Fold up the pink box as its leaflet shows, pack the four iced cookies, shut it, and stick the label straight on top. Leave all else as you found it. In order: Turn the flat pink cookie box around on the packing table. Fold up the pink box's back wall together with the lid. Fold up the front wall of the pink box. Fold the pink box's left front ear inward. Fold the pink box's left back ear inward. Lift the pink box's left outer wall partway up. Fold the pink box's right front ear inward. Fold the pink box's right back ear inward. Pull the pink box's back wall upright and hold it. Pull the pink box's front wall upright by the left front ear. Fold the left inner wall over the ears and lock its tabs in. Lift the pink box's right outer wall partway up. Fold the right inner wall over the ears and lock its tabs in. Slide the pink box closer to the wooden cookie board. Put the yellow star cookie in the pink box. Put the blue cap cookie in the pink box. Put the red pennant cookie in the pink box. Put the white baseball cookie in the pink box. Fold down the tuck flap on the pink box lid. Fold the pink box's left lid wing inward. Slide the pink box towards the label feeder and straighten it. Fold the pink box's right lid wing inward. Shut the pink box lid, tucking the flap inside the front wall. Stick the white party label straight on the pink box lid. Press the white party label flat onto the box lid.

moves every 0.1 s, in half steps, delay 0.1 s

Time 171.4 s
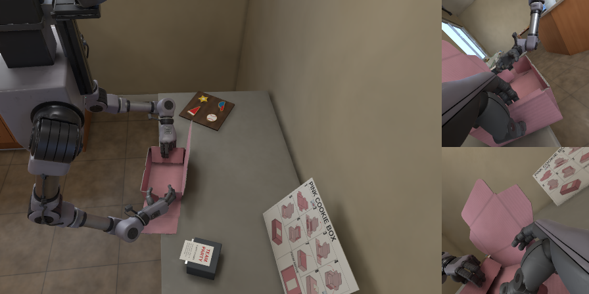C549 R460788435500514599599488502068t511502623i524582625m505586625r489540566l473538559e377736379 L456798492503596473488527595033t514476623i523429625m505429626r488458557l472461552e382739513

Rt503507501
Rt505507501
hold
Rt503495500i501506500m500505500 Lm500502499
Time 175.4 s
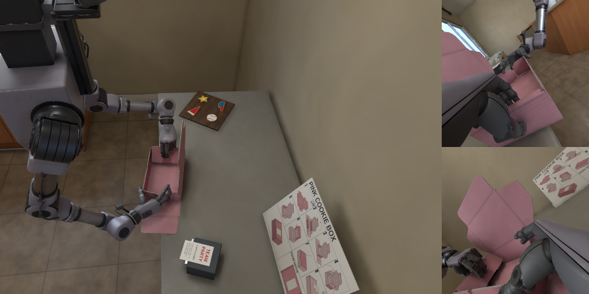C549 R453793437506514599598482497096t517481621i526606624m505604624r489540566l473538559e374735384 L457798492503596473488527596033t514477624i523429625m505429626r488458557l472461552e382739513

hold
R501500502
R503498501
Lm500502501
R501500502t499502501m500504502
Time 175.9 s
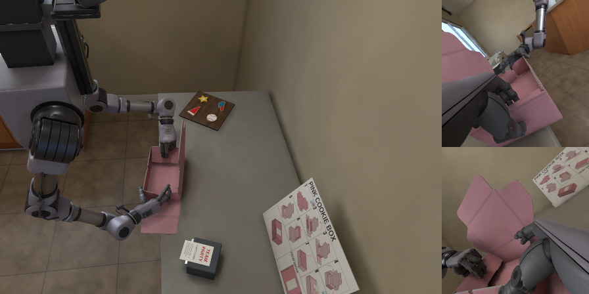C549 R453793437506514599598483497096t517481621i526606624m505603624r489540566l473538559e374735384 L456798492503596473488527596033t515477624i523429625m505429626r488458557l472461552e382739513

R501500502501502502500m500503502
Rm500503502
Rm500502501 Lm500501499
Rm500501500 Lt502496499
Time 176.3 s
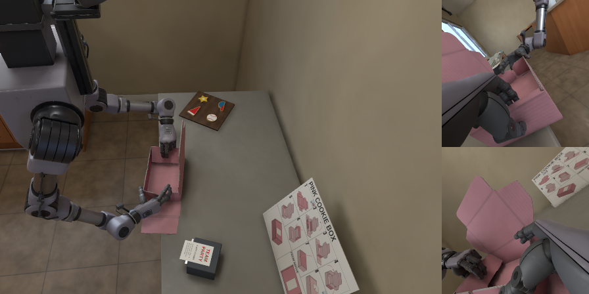C549 R453792438507514599599483496096t516481621i526606624m505608626r489540566l473538559e374735384 L456798492503596473488527595032t515476624i523429625m505430627r488458557l472461552e382739513

R498500501501500497500m500499499
R498498501 Lm500500499
Rt501502501m500497499
Rm500496499
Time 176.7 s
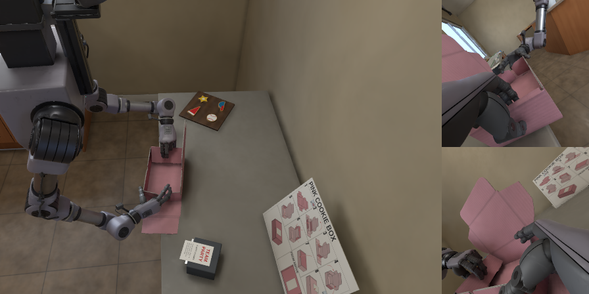C549 R453792438507514599598482496096t516482621i526606624m505608625r489540566l473538559e374735384 L456798492503596473488527596032t515476623i523429625m505429626r488458557l472461552e382739513

Rt502501500m500495499 Lt500497500m500501500
Rm500496500
Rm500498501 Lt500501501i500502500r500502509l500502507
Rt501503501m500501501 L499500503500504500500t500502501i500505500
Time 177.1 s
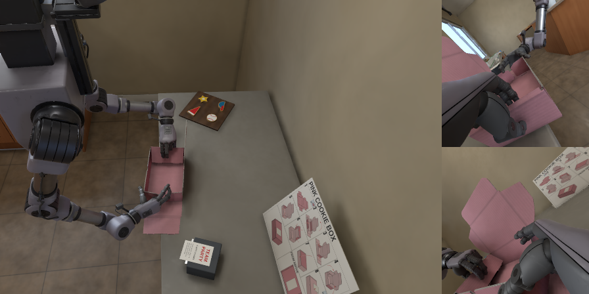C549 R453792438507514599598482496096t517482621i526606624m505603625r489540566l473538559e374735384 L456798492503596473488527595032t515475624i523429625m505429626r488458558l473461553e382739513

Rt500503502m500503501 L498502505500508500500t500503501m500501500
Rt499504502m500503500 L498502508500510500500t500498500i500501500m500502499r500500502
Rt499505502 L497504506500508500500t500493499i500502499m500504499r500500499l500499499
L497508504t500492499i500503499r500500497l500500497
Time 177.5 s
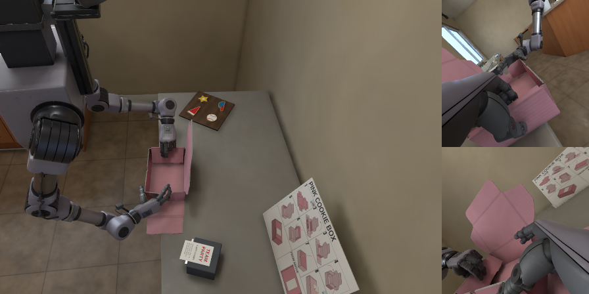C549 R453792438507514599598482496096t517486623i526606624m505606625r489540566l473538559e374735384 L456798492502596473493528596032t515477624i523430626m505430625r489460565l473463559e383739514

L496512502t500493499i500504499m500504499
L498514501i500504499m500504499r500500497l500500498
L498516501r500499497l500500498
L497518499l500500498
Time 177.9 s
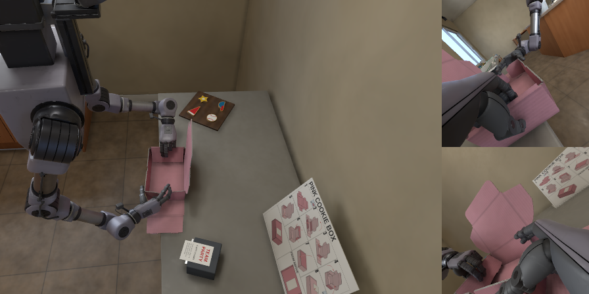C549 R453792438507514599598482496096t517489623i526606624m505606625r489540566l473538559e374735384 L456799493503596473495527596025t515473624i522433625m505433625r488458560l473462556e384739514

L497520499t500495499i500502500r500499498l500500498
L497524499l500499498
L496524500
Lr500502500l500499499
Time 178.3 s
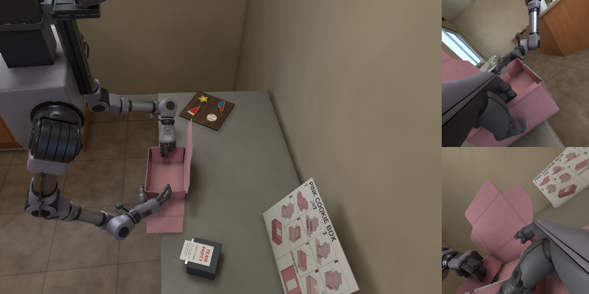C549 R453792438507514599598482496096t517489623i526606624m505606625r489540566l473538559e374735384 L456799492504596473495527596025t515474624i522434625m505434624r488456558l473462553e384739513

Ll500499499
R500500500500500500500 Lr500502500
hold
R500500500499500498500
R498496501502500495500
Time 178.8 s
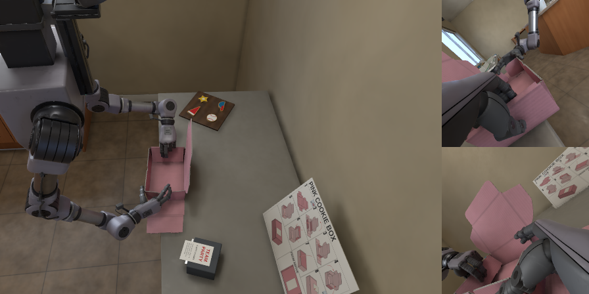C549 R453792438507514599598481496096t517489623i526606624m505606625r489540566l473538559e374735384 L457799492504596474496526596025t515474624i522434625m505434624r488456557l472461552e384739513

R500494500502500492500
R504498500500498496500
R509500500499496498500 L496522500
R512500501500494500500
